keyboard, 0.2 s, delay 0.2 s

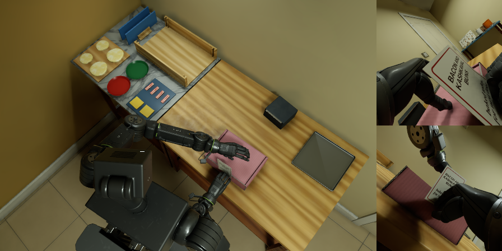R 69 1334 382, 46 61 64, 36 -79 49, 12, tips 13 27 104, 17 52 105, 3 51 105, -10 53 102, -24 55 92. L 146 1264 440, 64 75 -17, -72 67 21, 75, tips 9 6 102, 18 -82 105, 3 -82 105, -10 -82 102, -23 -82 89. Base. Camera 1382, -6 90 44, 100 7 0

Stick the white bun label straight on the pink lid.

R> z3 L> a1 s2 z5
